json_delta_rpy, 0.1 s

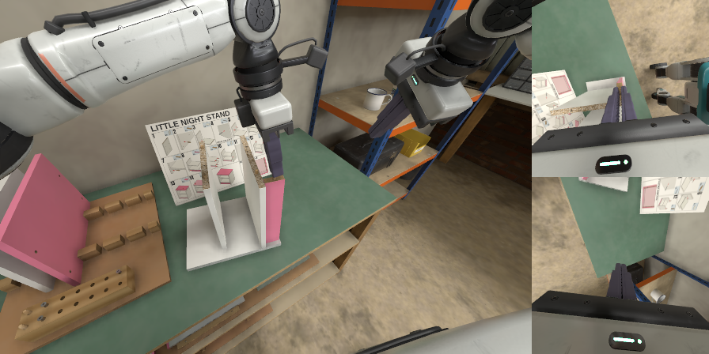R 460 -361 362, 46 -14 -87, 88 -3 47, 0. L 446 -122 316, 1 -17 -98, -100 -2 0, 6. Base. Head -15 43. Camera 150 -21 585, 70 -19 -69, -26 -97 0

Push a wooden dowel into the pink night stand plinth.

{"right": {"grip": 0.04}, "left": {"position": {"x": 0.1, "y": -0.1, "z": -4.5}, "grip": 0.00}}
